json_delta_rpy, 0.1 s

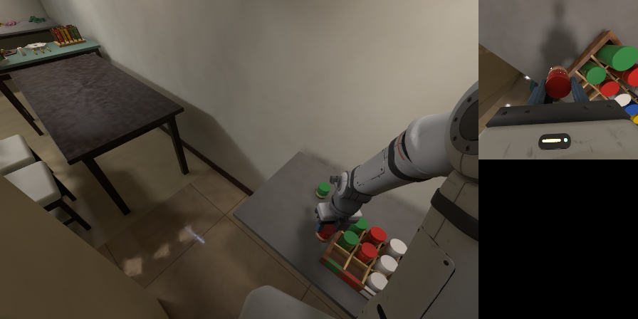R 402 57 144, 1 1 -100, 46 -89 0, 47. Base. Camera -3 184 773, 64 30 -71, 42 -91 0

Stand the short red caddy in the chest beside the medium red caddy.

{"arm": {"position": {"x": -7.0, "y": -20.4, "z": 8.6}, "grip": 0.36}}
